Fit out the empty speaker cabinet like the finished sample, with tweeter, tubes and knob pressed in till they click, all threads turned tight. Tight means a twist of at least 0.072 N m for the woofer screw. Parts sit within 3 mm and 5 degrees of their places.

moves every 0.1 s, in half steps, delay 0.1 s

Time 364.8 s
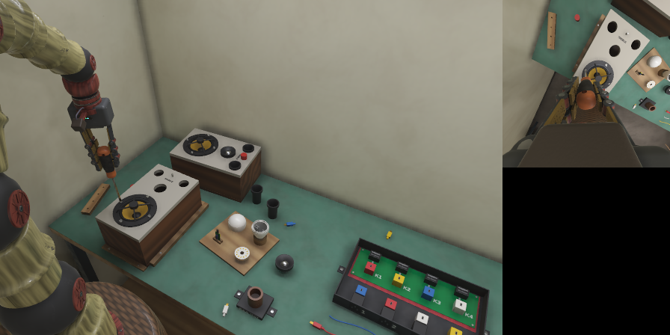C540 R406665447502600497599499516031e415541360

R500496498500380502500
R500496498502380500500
R500496496502380500500
R500496496500380500500
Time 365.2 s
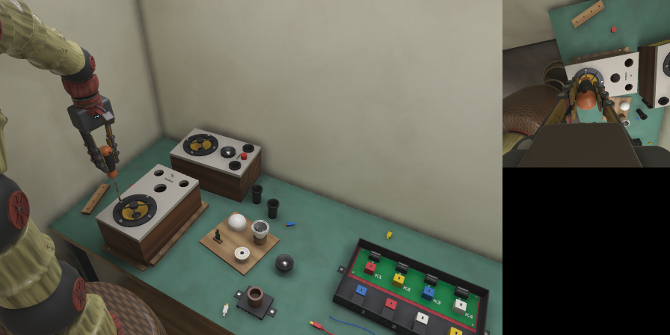C540 R406665448502600499544500590031e415541359

R500496496500380500500
R500498498500388500500
R500504496502428500500
R500508496502480500500
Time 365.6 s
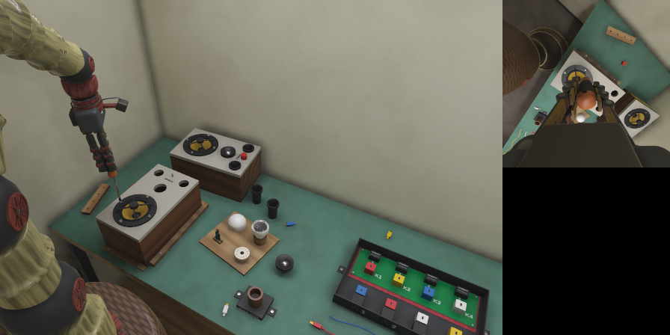C540 R406665448501600500472500596031e415540358

R502506496500542500500
R500502498500590500500
R500502498500616500500
R500502496500622500500
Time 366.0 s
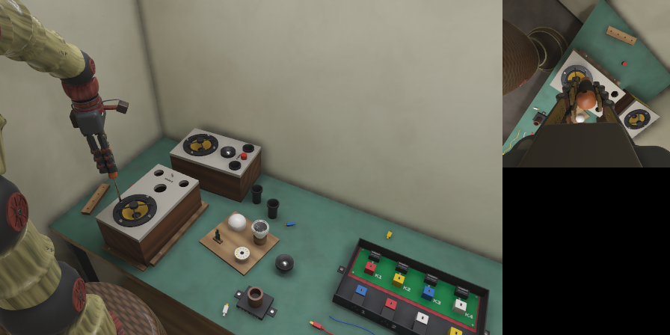C540 R406667447502600500501500600031e415541359

R502502496500622500500
R502502496500622500500
R500502496500622500500
R500502496500622500500
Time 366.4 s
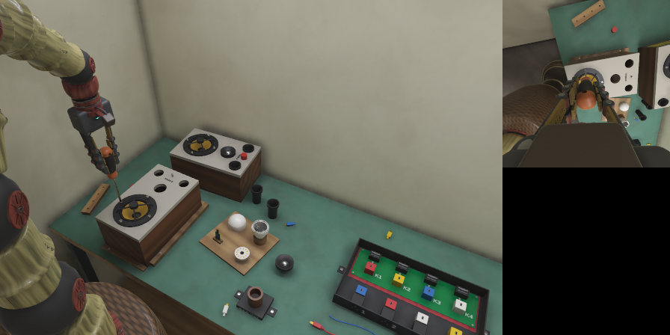C540 R406667448502600498569500572031e415541360

R500502496500622500500
R500502496500622500500
R500502494502622500500
R500502494502622500500
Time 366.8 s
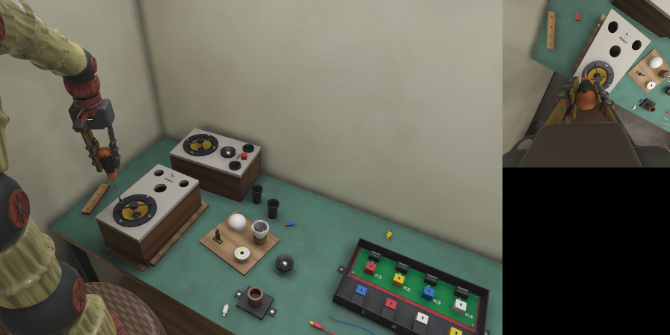C540 R406667448501600496599498485031e415541361

R500502496500622500500
R500502498500622500500
R500502496500622500500
R500502496502622500500
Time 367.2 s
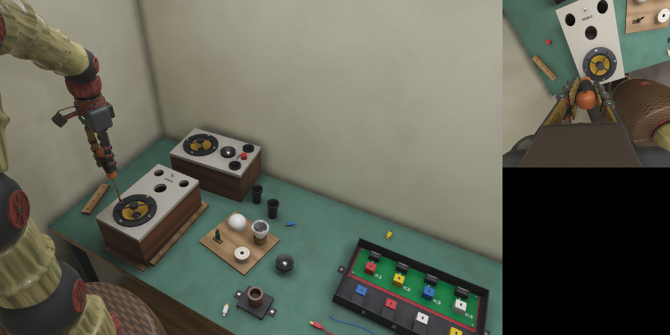C540 R406667448499600496553497415031e415541361

R500502496502622500500
R500502496500622500500
R500502496500622500500
R500502496500622500500
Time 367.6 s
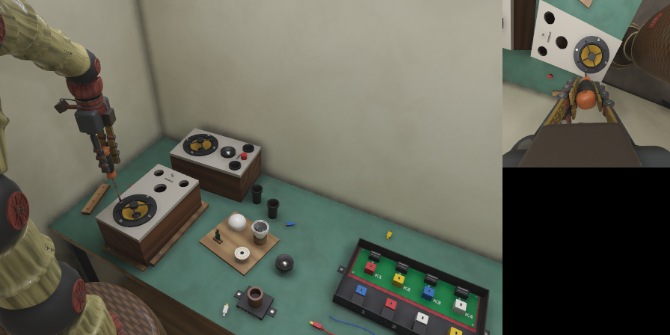C540 R406667447498600498481497402031e415541360

R500502496500622500500
R500502496500614500500
R500502496500574500500
R500502496502530500500
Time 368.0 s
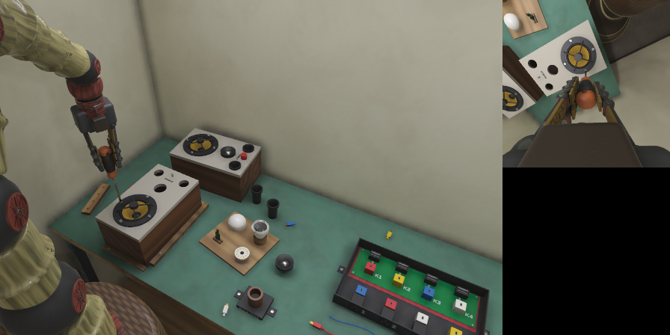C540 R406667448498600500411498455031e415541359

hold
hold
R500494496
R500490496500494500500
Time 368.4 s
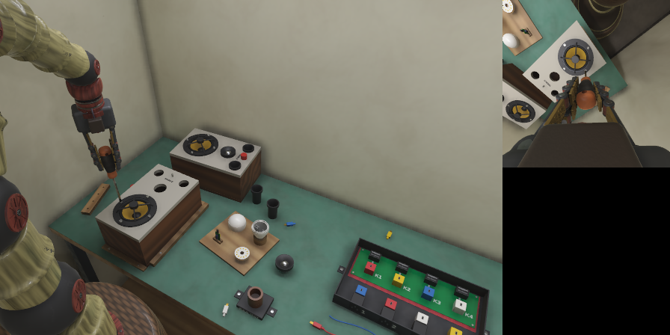C540 R406667447498600500408498460031e415541359

R500488496500452500500
R500492496500406500500
R500494496502380500500
R500496496502374500500
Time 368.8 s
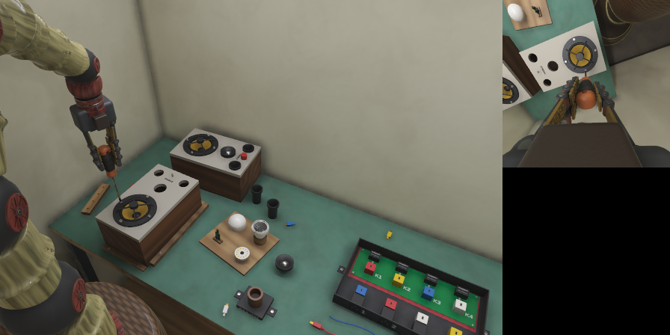C540 R406666447498600499434498425031e415541359

R500496496500374500500
R500498496500376500500
R500496498500376500500
R500496498500374500500
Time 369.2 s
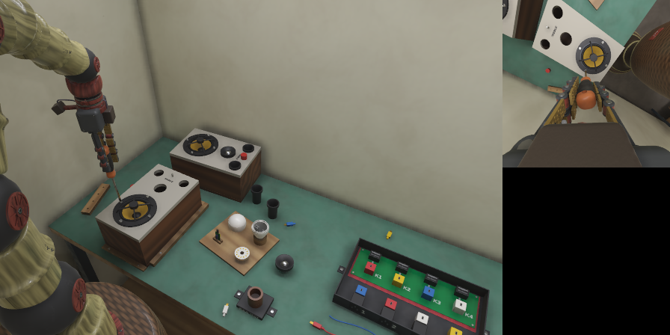C540 R406666447498600497518498402031e415541359

R500496496500374500500
R502496496500374500500
R502496496500374500500
R500496498500376500500
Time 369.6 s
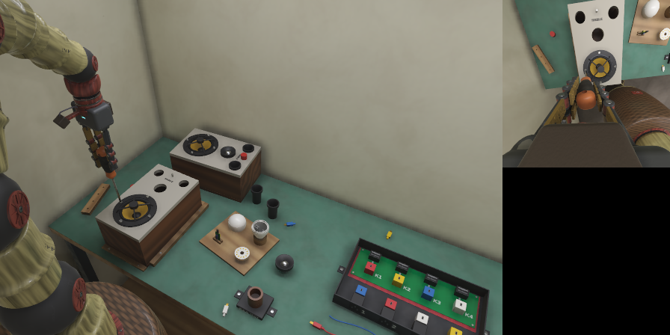C540 R406666447501600496593498463031e415541360

R500496498500376500500
R500496498500382500500
R502502496500424500500
R500508496500478500500
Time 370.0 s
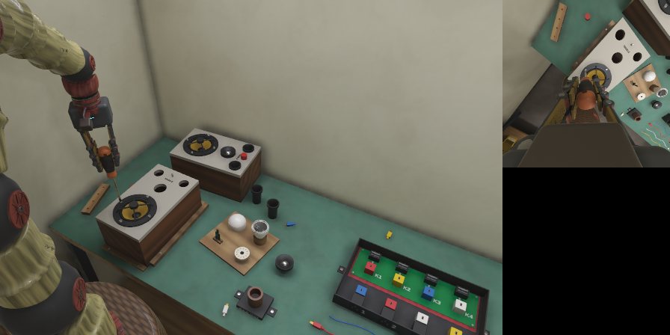C540 R406666447502600497593499538031e415541360

R500506496500544500500
R500502496500596500500
R502502496500622500500
R502502496500626500500
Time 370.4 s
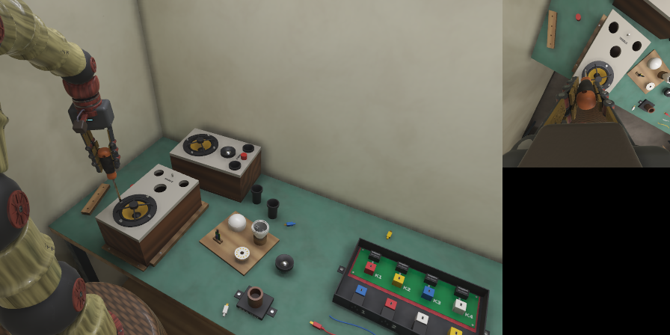C540 R406667447501600497599498485031e415541361

R500502496500626500500
R500502496500628500500e500496510
R500502496500628500500
R500502496500628500500
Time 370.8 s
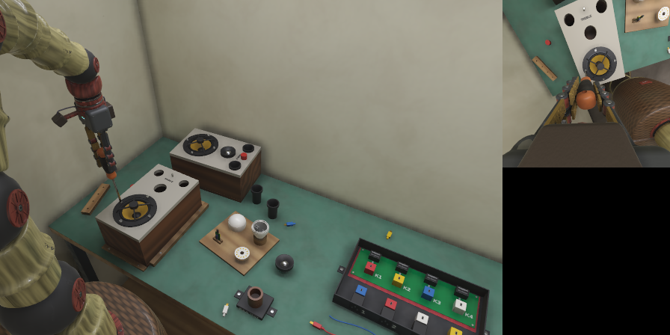C540 R406667447499600497550498414031e415541362

R500502496500628500500
R500502496500628500500
R500502496500626500500
R500502496500626500500
